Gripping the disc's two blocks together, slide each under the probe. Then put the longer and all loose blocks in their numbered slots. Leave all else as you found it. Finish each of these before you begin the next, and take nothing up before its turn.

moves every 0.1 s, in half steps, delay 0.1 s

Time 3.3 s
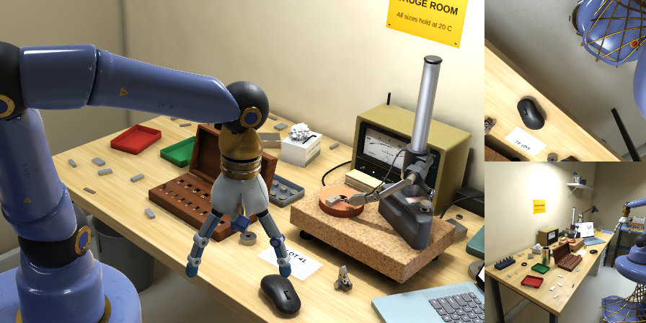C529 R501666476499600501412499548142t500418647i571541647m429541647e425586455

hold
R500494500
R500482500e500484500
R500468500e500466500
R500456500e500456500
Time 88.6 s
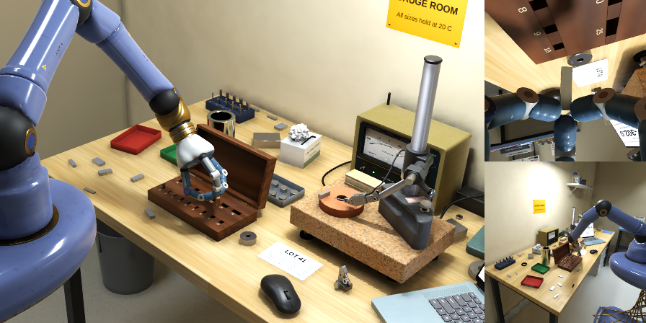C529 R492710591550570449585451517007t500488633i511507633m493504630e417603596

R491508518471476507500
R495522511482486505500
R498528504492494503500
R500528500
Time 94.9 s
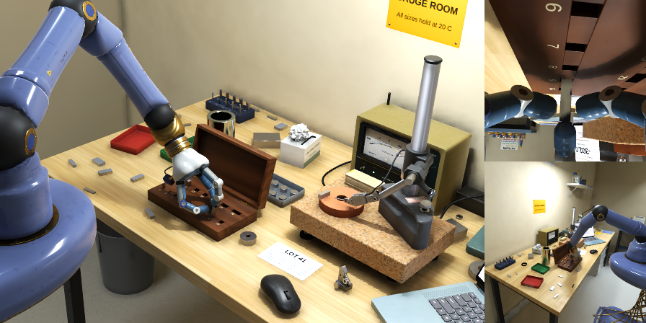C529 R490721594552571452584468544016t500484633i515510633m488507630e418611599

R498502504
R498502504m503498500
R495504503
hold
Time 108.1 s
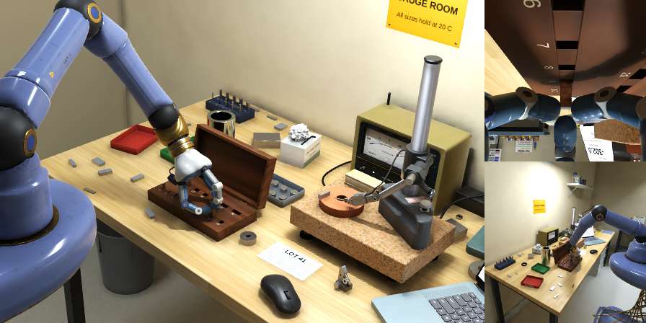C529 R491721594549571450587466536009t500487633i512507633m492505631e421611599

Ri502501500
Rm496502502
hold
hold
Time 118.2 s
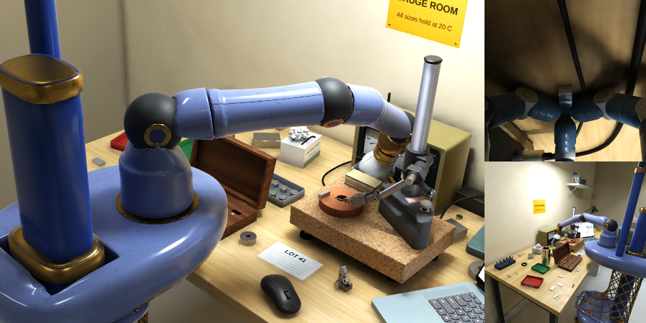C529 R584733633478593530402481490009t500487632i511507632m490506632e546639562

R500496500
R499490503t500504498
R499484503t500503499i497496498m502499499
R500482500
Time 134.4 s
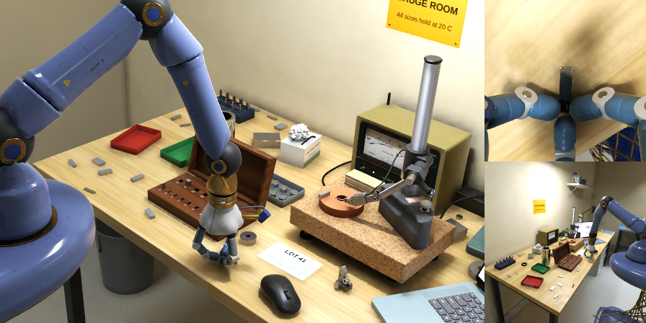C529 R495731560499600500452500413008t500487633i511507633m491505631e459597562

hold
R500498500
hold
R500500500
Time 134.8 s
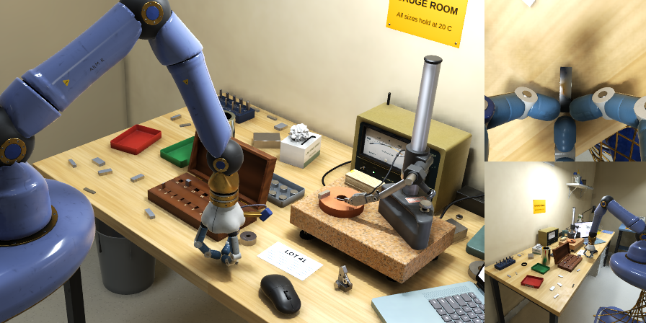C529 R496731560499600500452500413008t500487633i511507633m491505631e459596563

hold
Rm499501501
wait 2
R499478506499492498500t500502499i498497498m501499499
R498456511498480497500i497497498m502499499
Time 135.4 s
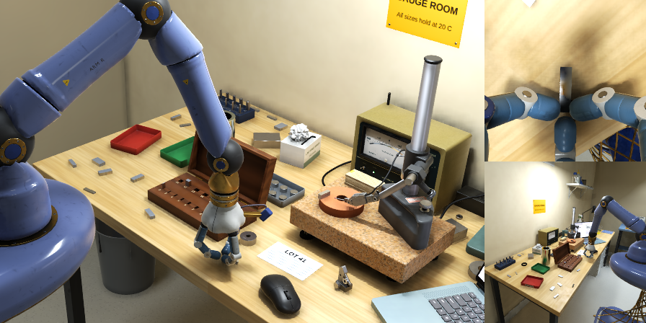C529 R496730560499600500452500412009t500487633i511507633m491505632e459596563

R493444522495462496500
R492438532493446497500
R492436539491436497500
R490440540491432497500
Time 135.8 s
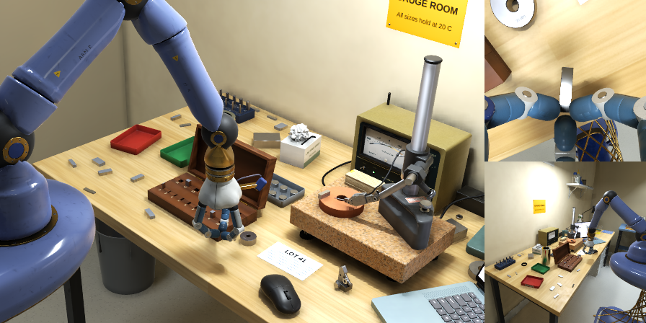C529 R494718565503600497483498402007t500487633i510507633m492505631e450588564

R490450540489430498500
R491464537489432498500
R491476537487432499500
R491484537486432500500e483494507
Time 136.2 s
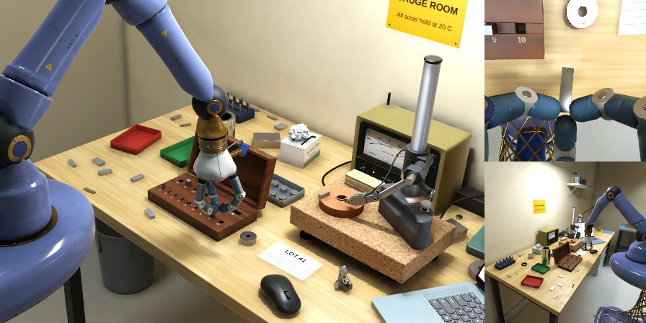C529 R493708574508599492534490406007t500487633i510507633m492505631e440582567

R491492537487432502500e488500508
R491498537487432502500e488504515
R489502538485432503500
R491504537485434503500
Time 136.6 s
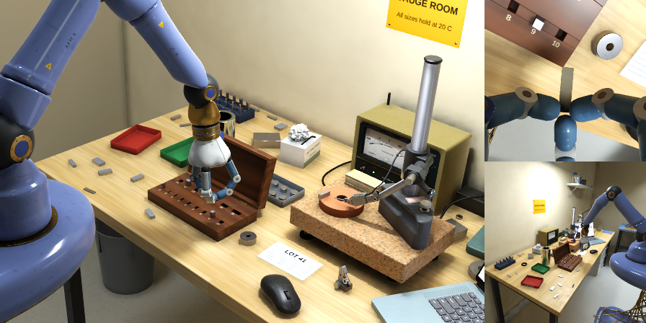C529 R491706582513598487576482437007t500487633i510507633m492505631e437582569

R490506540483432504500i499496498
R489506541482434505500
R490510543482436505500
R490512543483438507500
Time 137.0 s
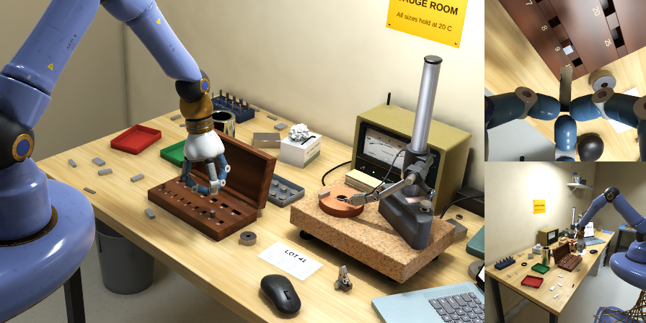C529 R489708590517597482597480485007t500487633i511506633m492505631e435584573

R491514537484446506500
R491518530488458503500
R493524519492474503500
R498528511497486502500
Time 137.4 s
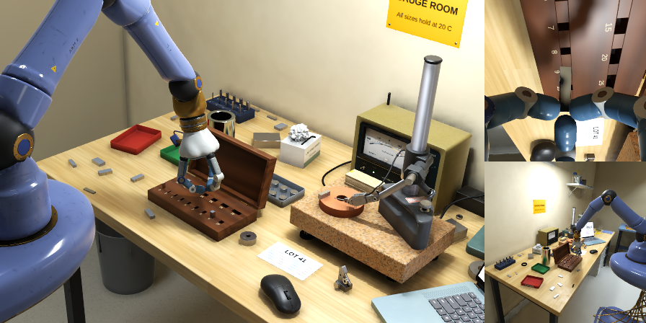C529 R487711597521595478596484523007t500487633i511506633m492504631e434588578

R501532504498494501500
R500530500500498500500
R500518500
R500504500
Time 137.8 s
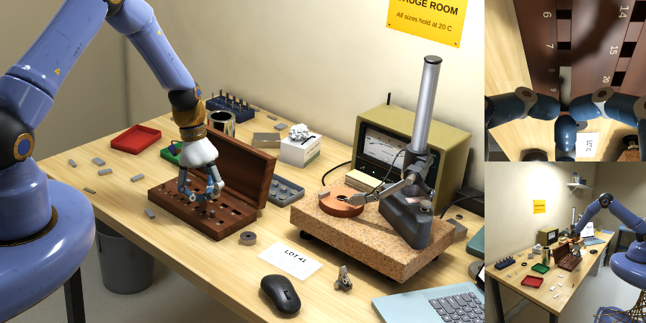C529 R487718598521595478595485527007t500487633i511506633m492504631e436593581

hold
hold
R496500501489498488500
R495500503478498478500
R493500507472496473500
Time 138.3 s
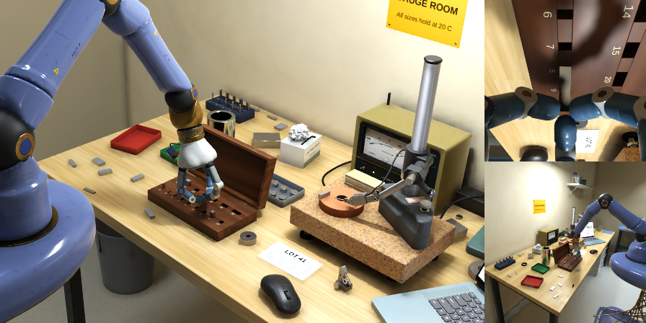C529 R487718598527593473594481529007t500487633i511506633m493504631e433594584

R493500504472496473500
R495498503473496470500
R493498504473498470500
R493500504471498471500
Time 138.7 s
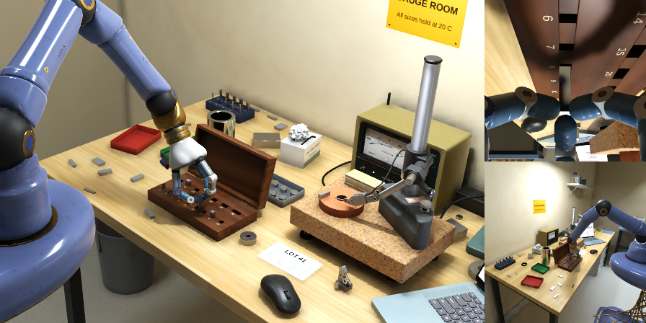C529 R486717599545579457588469536007t500486633i511506633m493504631e419604595

R495502503472498473500
R497502502483498482500
R498500501
hold
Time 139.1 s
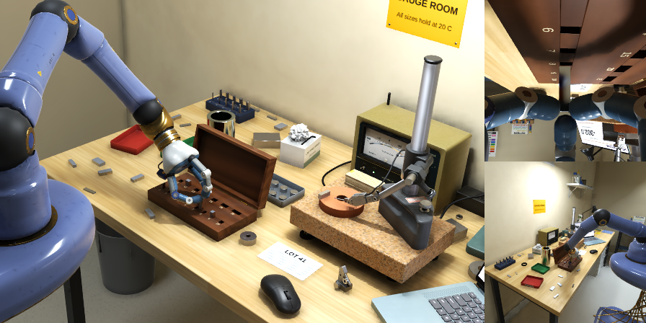C529 R486717599556564447582462542007t500486633i511506633m493504631e408615602

hold
R500504500
R502506499503502501500
R505506497
